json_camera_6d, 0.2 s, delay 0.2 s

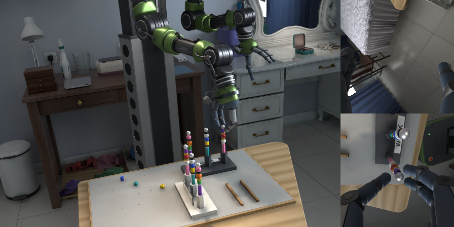R 181 40 1216, -2 84 54, -46 -49 74, 19, tips 0 -18 146, 12 18 147, -12 18 147. L 393 -194 1553, 45 86 -23, -34 40 85, 126, tips 0 75 145, 12 -74 147, -12 -74 147. Base. Camera 670, -9 -93 -37
{"right": {"position": [0.181, 0.040, 1.216], "rotation": [-0.887, 0.239, -0.394, -0.461, -0.489, 0.740], "gripper": 0.019, "thumb": [0.000, -0.018, 0.146], "index": [0.012, 0.018, 0.147], "middle": [-0.012, 0.018, 0.147]}, "left": {"position": [0.393, -0.194, 1.553], "rotation": [-0.827, 0.301, -0.474, -0.341, 0.402, 0.850], "gripper": 0.126, "thumb": [0.000, 0.075, 0.145], "index": [0.012, -0.074, 0.147], "middle": [-0.012, -0.074, 0.147]}, "base": [0.000, 0.000, 0.000]}

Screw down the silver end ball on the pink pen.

{"right": {"position": [0.181, 0.040, 1.216], "rotation": [-0.886, 0.239, -0.398, -0.464, -0.492, 0.737], "gripper": 0.010, "thumb": [0.000, -0.013, 0.146], "index": [0.012, 0.013, 0.147], "middle": [-0.012, 0.013, 0.147]}, "left": {"position": [0.393, -0.193, 1.553], "rotation": [-0.827, 0.301, -0.474, -0.342, 0.401, 0.850], "gripper": 0.126, "thumb": [0.000, 0.075, 0.145], "index": [0.012, -0.074, 0.147], "middle": [-0.012, -0.074, 0.147]}, "base": [0.000, 0.000, 0.000]}
